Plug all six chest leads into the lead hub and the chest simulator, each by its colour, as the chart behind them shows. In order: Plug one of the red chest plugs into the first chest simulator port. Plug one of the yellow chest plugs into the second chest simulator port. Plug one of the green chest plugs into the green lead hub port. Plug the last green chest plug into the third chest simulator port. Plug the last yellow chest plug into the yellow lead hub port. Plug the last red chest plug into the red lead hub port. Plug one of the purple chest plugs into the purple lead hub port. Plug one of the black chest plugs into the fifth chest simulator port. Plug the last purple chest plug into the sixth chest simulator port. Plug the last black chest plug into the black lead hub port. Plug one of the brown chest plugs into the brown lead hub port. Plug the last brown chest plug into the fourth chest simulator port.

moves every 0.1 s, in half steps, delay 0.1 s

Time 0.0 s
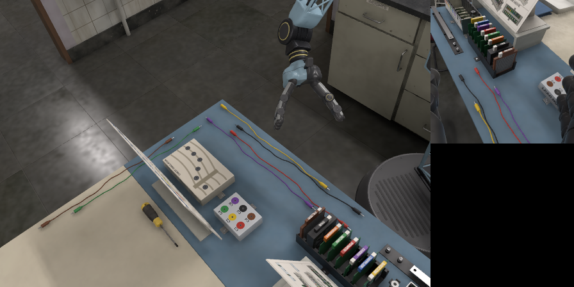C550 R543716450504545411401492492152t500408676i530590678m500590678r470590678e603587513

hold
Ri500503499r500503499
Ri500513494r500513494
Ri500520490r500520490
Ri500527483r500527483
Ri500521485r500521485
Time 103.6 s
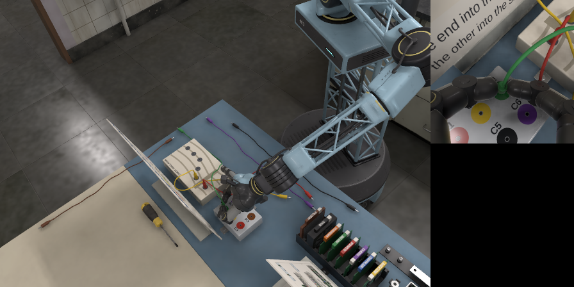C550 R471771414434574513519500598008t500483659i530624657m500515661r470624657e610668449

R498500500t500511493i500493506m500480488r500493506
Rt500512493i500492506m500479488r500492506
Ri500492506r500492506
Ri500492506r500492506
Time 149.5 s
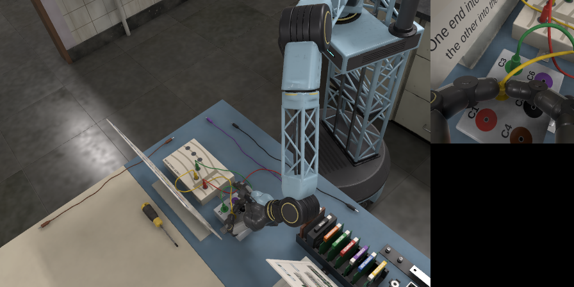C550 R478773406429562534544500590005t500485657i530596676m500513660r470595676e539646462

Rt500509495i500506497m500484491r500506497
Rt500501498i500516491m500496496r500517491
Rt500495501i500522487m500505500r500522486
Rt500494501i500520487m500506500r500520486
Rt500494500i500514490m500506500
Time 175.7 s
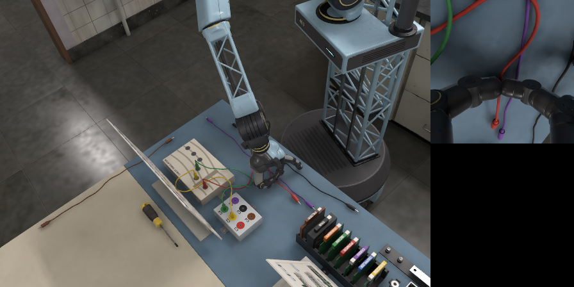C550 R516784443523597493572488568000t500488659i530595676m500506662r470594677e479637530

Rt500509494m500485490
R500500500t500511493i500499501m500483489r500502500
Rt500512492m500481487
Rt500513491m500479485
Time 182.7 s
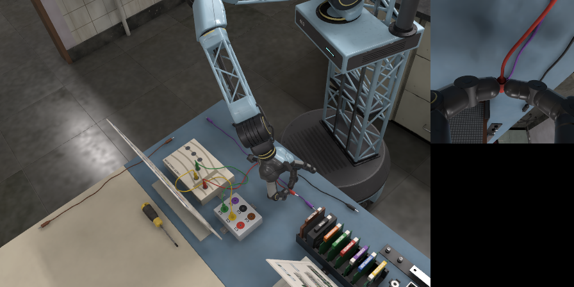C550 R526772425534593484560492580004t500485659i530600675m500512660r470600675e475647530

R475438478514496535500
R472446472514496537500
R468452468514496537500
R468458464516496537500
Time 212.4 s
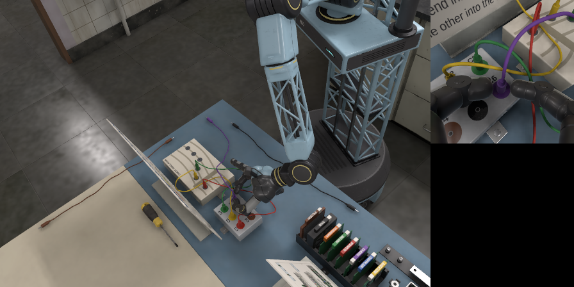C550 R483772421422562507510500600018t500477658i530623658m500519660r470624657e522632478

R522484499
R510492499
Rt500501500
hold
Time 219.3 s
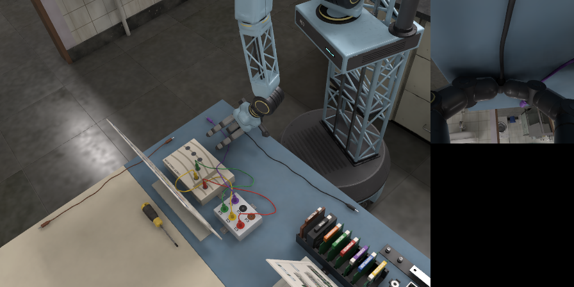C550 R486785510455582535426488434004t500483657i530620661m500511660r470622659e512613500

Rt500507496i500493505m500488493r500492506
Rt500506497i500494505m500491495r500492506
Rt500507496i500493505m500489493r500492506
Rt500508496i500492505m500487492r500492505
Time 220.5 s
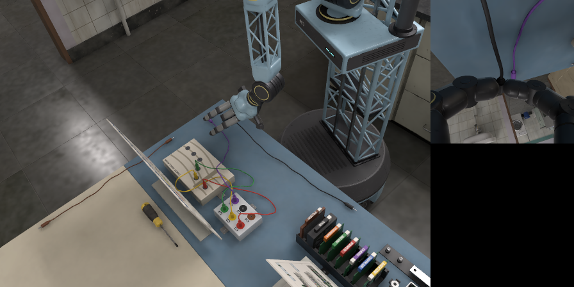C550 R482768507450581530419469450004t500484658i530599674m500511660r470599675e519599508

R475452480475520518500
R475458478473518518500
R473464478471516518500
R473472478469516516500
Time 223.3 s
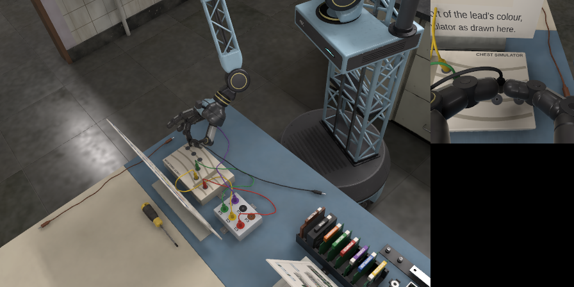C550 R445762474432557453442498582004t500484658i530595676m500511660r470599675e478622566

R498512498t500512493m500481488
R502502500498500500500t500511494i500499501m500482490
R502502500t500508496i500497501m500488493r500499500
Rt500507496i500498501m500489494
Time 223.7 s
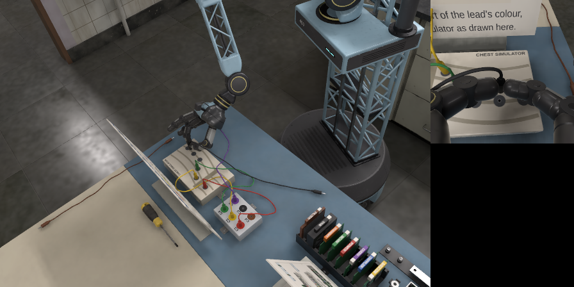C550 R444764474432555452444503583004t500484658i530594677m500511661r470598675e475629569

R500500500
Rt500507496i500501499r500498500
hold
R504504502r500497501
R510514503
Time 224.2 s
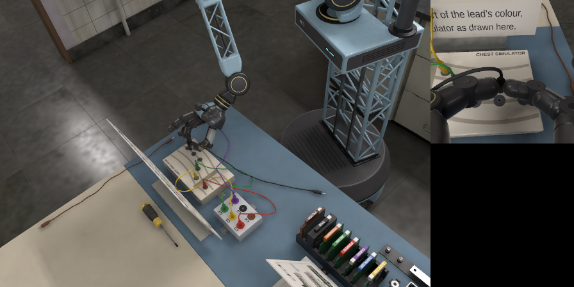C550 R444764474432555452444503583004t500484658i530593677m500511661r470596676e475629569

R510518503
R506514502
R502510500
R500510500
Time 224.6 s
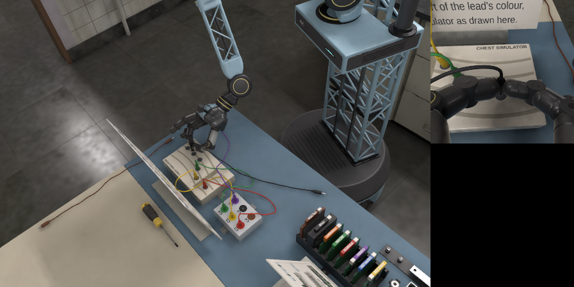C550 R446767474432555452444503583004t500484658i530593676m500511661r470594676e473632568

R500510500
R500510500
R500510500
R500512500
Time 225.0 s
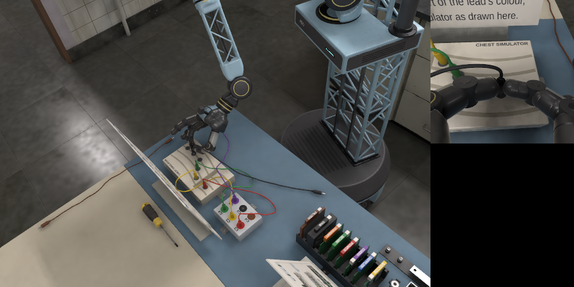C550 R446769474432555452444503583004t500484658i530593676m500511661r470594676e472634568

R500510500t500508496i500501500m500488493
Rt500509495m500486492r500501500
R502506502t500510494m500484490
Rt500512493m500482489
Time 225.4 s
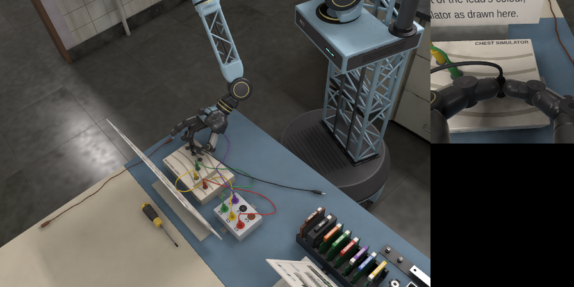C550 R446771474432555452444503583004t500484658i530595676m500511661r470595676e472635568

Rt500513492m500480487
R500504500t500514492m500478486
Rr500499500
R500506500
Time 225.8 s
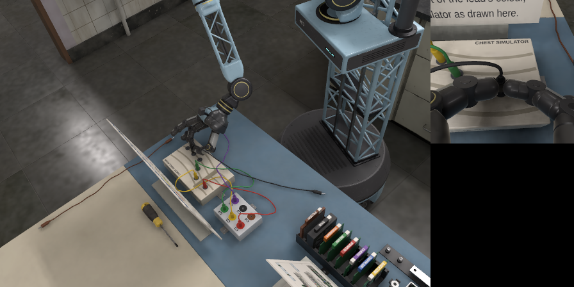C550 R446771474432555452444503583004t500484658i530595676m500511661r470595676e472636568

R502510500t500514491
R502510500
hold
hold
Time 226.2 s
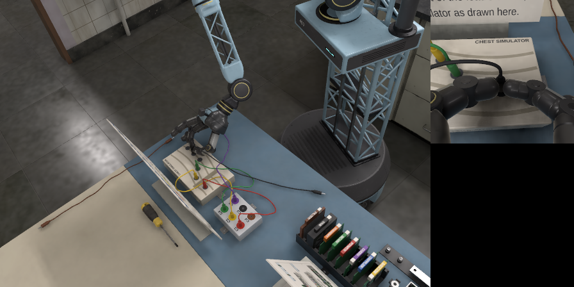C550 R446771474432555452444503583003t500484659i530595676m500511661r470594676e471636567

hold
Rt500511494m500483490
Rt500504498m500494497
Rt500499500m500500501
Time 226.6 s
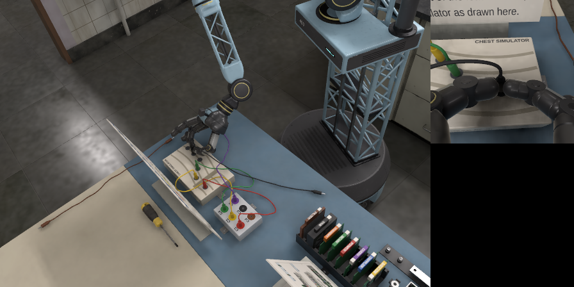C550 R446771474432555452444503583004t500484659i530595676m500511661r470594676e471636567

Rm500501500
Rt500498500m500501500
Rm500502499
Rt500496500m500504500
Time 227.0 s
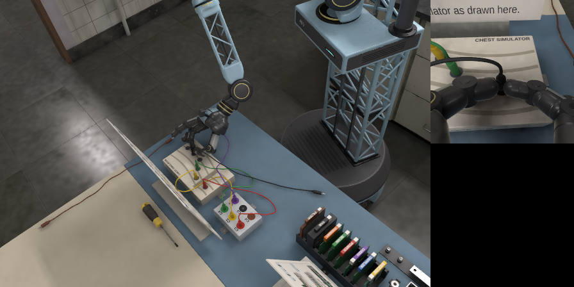C550 R446772474432555452444503583005t500483659i530595676m500512661r470594676e471637567

Rt500494500i500510495m500507500r500510495
Rt500496500i500519489m500506500r500519489
Rt500498499i500520488m500504499r500520488
Rt500500499i500518488r500519488
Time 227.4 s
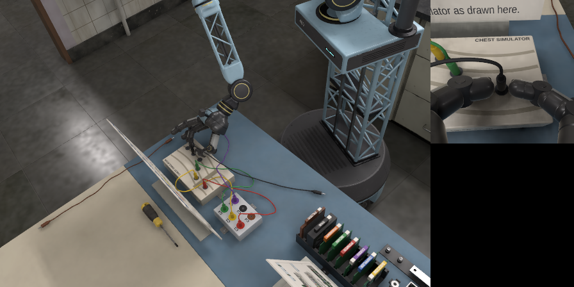C550 R446772474432555452444503583017t500478659i530608669m500518661r470607670e471637567

Ri500512491r500513491
Ri500508494r500508494
R496498498504500498500r500503497
R494496494508500494500i500502498
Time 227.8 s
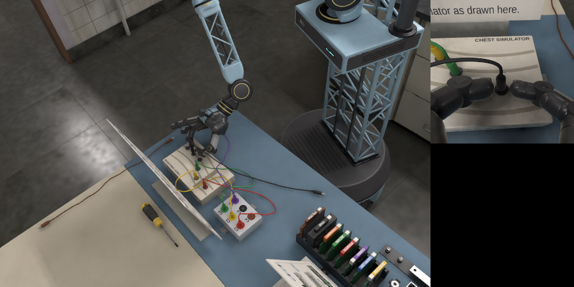C550 R446772474432555452444503583018t500478658i530624658m500519660r470624658e471637567

R494496492510500493500r500502498
R496498494508500494500i500501499r500503497
R498498498506500496500i500504496r500503497
R500498500r500505496
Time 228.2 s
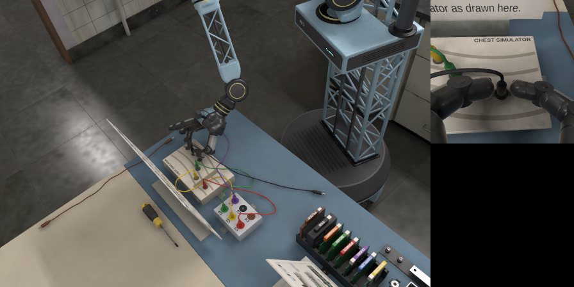C550 R445772473435561455444500583018t500478658i530622660m500519660r470621660e473632564

hold
Ri500503498r500504496
Rr500501499
hold
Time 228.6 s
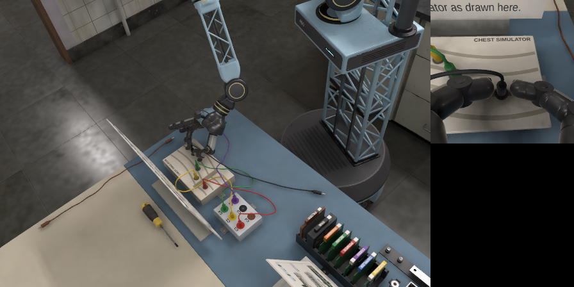C550 R445772473435562456444500583018t500478658i530623658m500519660r470625657e474631564

hold
R500502500
hold
hold
hold
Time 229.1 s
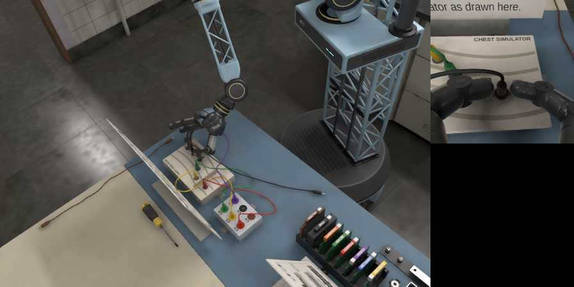C550 R445772473435562456444500583018t500478658i530625657m500519660r470625657e474631563

R500498498t500504500m500497500
R498500498t500505500m500495500
Rm500495500
Rt500504500m500495500
Rt500499500m500499500
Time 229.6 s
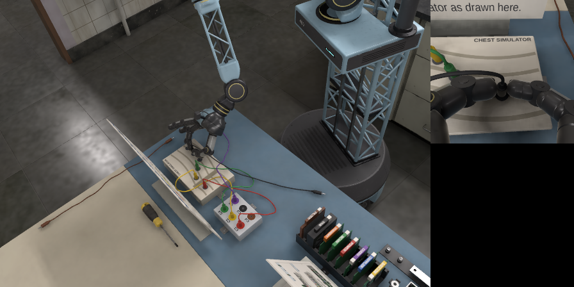C550 R444772473435562456444500583009t500482658i530625657m500515660r470625657e474631563

Rt500503498i500497503m500493496r500497503
Rt500507495i500493506m500486491r500493506
Rt500511493i500493506m500481488r500493506
R500498500i500492506r500492506
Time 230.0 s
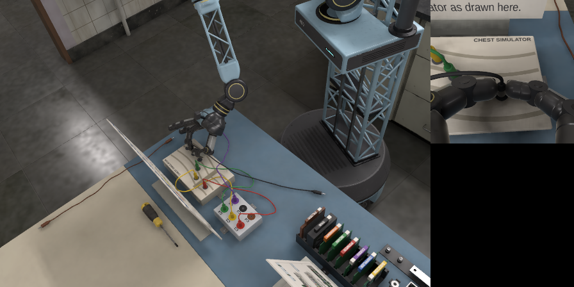C550 R444772473435562456444500583006t500483657i530620661m500513659r470621661e474631563

Rt500512494i500492506m500482490r500492506
Ri500492506r500492506
R502498498i500492505r500492505
Ri500492505m500481489r500492505
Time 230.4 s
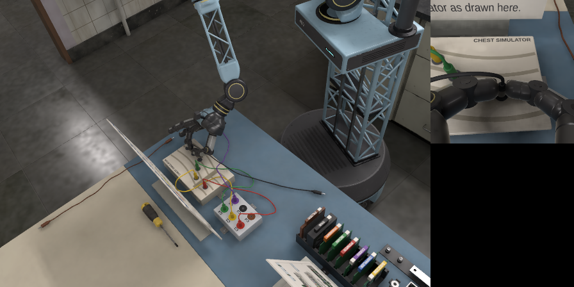C550 R444772473435562456444500583005t500484657i530610669m500513659r470610669e474631563

Ri500492505r500492505
Ri500492505r500492505
R502500500
hold
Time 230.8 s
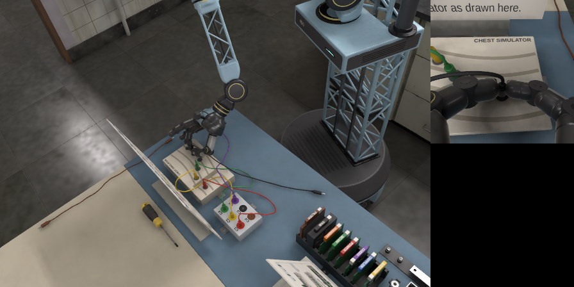C550 R444772473435562456444500583005t500484657i530601674m500513659r470601674e474631563

R504502502
R502508500
R502514500
R502518500
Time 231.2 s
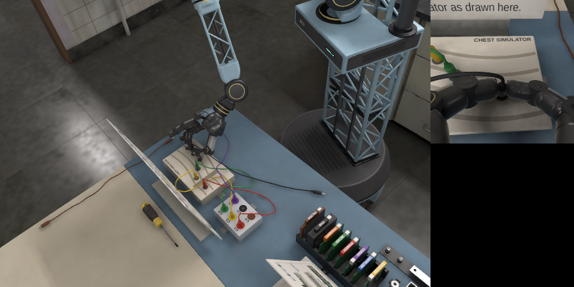C550 R444772473434561456444500583005t500484657i530599675m500513659r470599675e474631563

R502520500
R502522500
R502516500
hold
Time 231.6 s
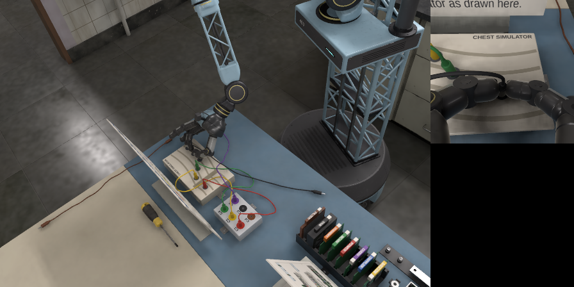C550 R444774473434561456444500583005t500485656i530599675m500513659r470599675e473633563

hold
R504510500
R504504500
R502500500
R502496500
R502496500
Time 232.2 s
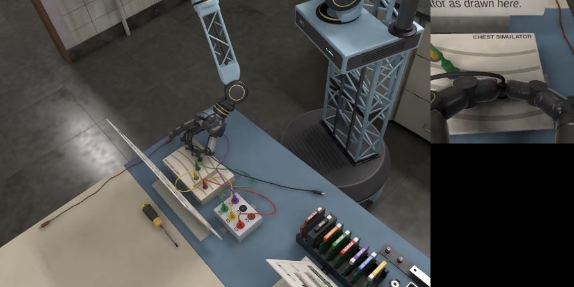C550 R444774473435562456444500583005t500485656i530599675m500513659r470599675e473632563

hold
hold
Rt500505497m500489495
Rt500500499m500499500
Rt500499500m500500499
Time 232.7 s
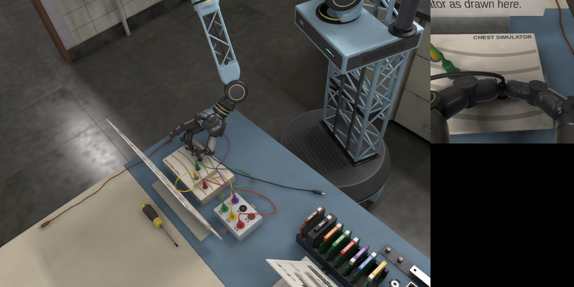C550 R444773473435562456444500583005t500484657i530599675m500513660r470599675e473632563

Rm500500499
Rt500499499m500500499
Rm500500499
Rt500496499m500503499
Rt500496500
Rt500498501
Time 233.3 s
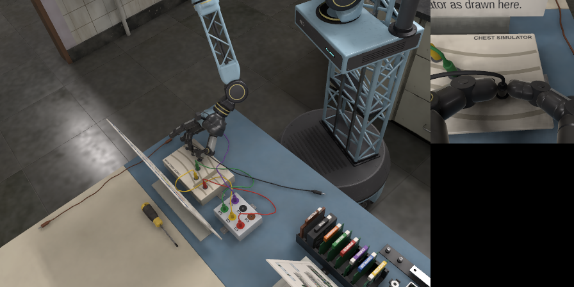C550 R445773473435562456444500583012t500481656i530599675m500517659r470599675e473632563

Rt500499501i500511494r500510494
R506496506i500518489m500501501r500518489
R515486511i500517488r500518488
R523480517t500500501i500509493r500512491
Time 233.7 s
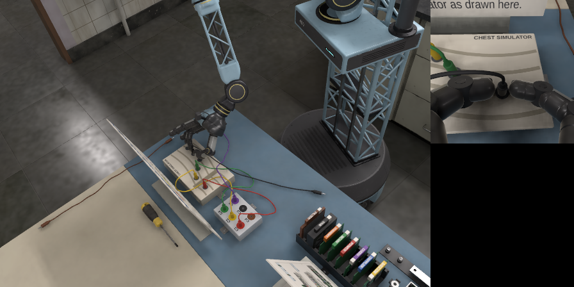C550 R446772474435562456444500583016t500479657i530612667m500518660r470612667e474631564

R525478516i500506495r500509493
R519484513i500506495
hold
Rr500505496
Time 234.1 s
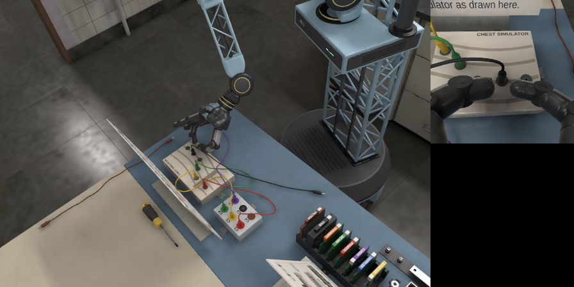C550 R450768476435562456444500583016t500479658i530616665m500519660r470620661e475627565

R500500500i500505496r500504496
Ri500505496
R510490507504498502500i500505496r500501499
R525474516514494503500i500505495
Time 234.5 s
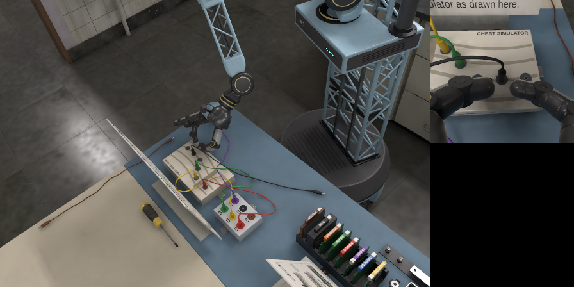C550 R450768477435562456444500583016t500479658i530620662m500519660r470624657e476627565

R538458528524490504500
R546452533530488504500i500504496
R542456535534488506500i500503497
R534464532538488506500i500503497
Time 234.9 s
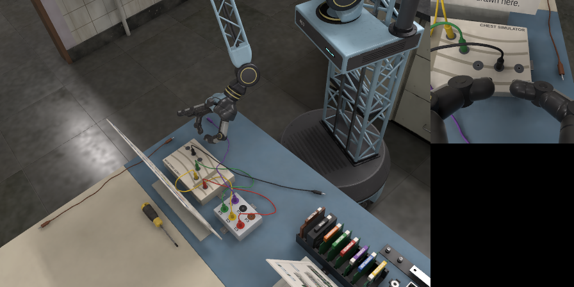C550 R458760483436567462438483576016t500479658i530620661m500519660r470624657e488608558

R526472528538488504500
R520478527538488502500i500503497
R514484527538490502500i500503497
R510492523538490502500i500503497
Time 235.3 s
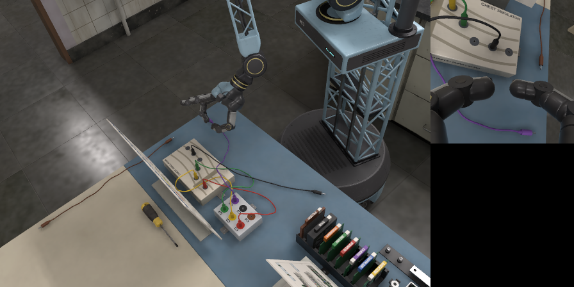C550 R463755489436572473432464564016t500479658i530619662m500519660r470624657e499597550

R505496522540490501500i500503497
R501500522540490499500i500504497
R499504520540492497500
R497506520540492495500
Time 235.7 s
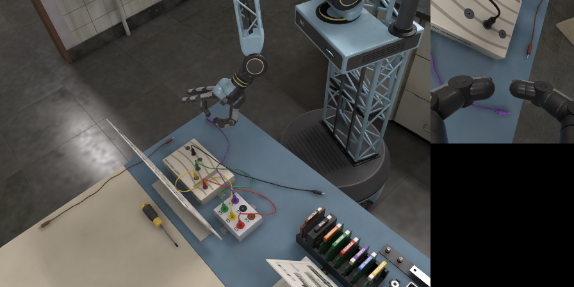C550 R465754495437577491428447544016t500479658i530617663m500519660r470624657e511590536

R495508520540492495500i500505496e525498452
R493508520538492494500i500505496e519504457
R495510520538490492500i500504496e517506457
R495510522537490490500e512508461
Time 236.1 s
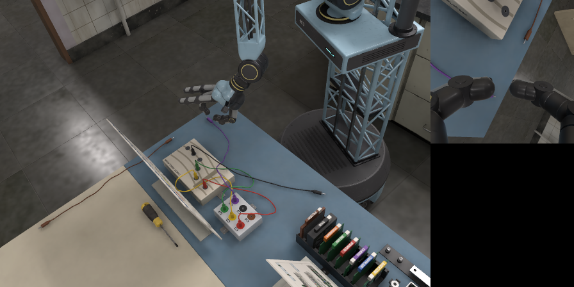C550 R464756500440580506424440525016t500479658i530622659m500519660r470624657e515590529

R494510524537490488500i500503497e504512468
R492510525535490486500i500503497e498514476
R494512524535490484500
R494512526533488482500i500505496
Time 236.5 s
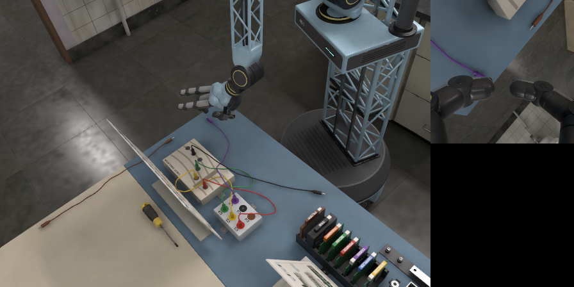C550 R462758505446581523417444503016t500479658i530622660m500519660r470624657e516592523

R492512527531486480500
R492514531529486478500i500503497
R494520530527484476500
R492526529525482476500
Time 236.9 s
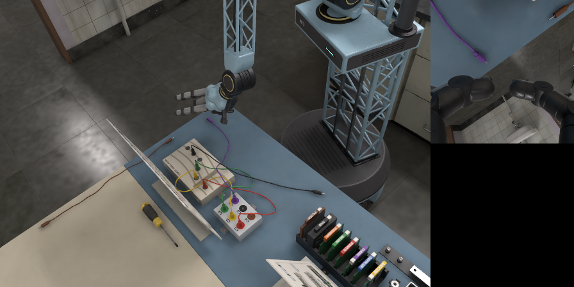C550 R461760511455581537411458482016t500479658i530625657m500519660r470624657e513595522

R492538529521480477500
R492550529519480477500
R496558524515484481500
R495556518509486485500
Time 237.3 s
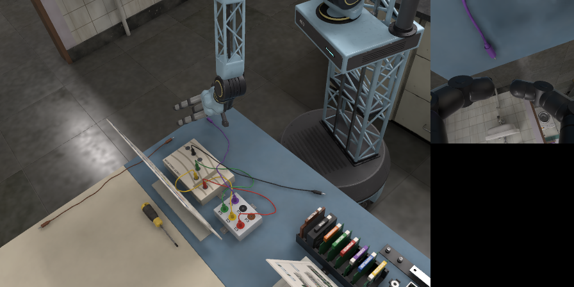C550 R460769518463582544409479464016t500479658i530625657m500519660r470624657e504603523

R497542512505490492500
R498520506
hold
hold
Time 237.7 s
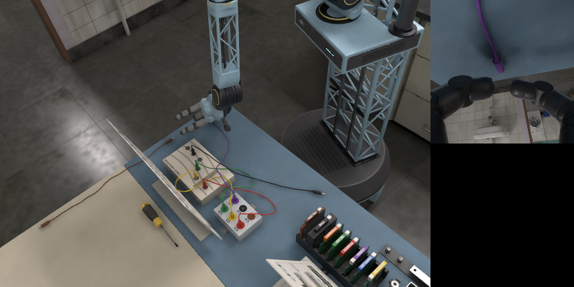C550 R459778521466582546411488457016t500479658i530625657m500519660r470624657e499610521

hold
R500520500500498500500
R502538500500494500500
R502538500
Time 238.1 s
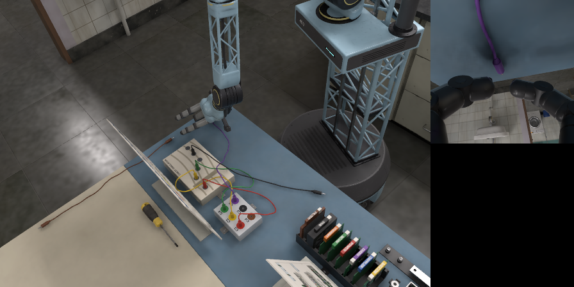C550 R459779520466582545411487456016t500479658i530625657m500519660r470624657e498611521

R502526500
R500514502
R500506502
hold
